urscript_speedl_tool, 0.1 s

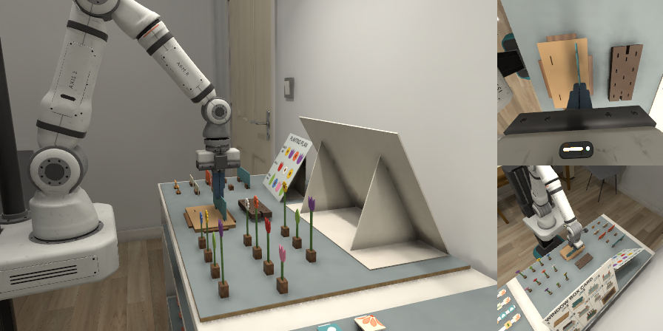R -84 283 958, 0 100 -1, 96 0 29, 1. Camera 359, 0 21 98, 100 1 0

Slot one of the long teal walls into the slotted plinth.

speedl(in_tool([0.001, 0.000, 0.008, 0.00, 0.00, 0.00]), a=5)
rq_move(255)
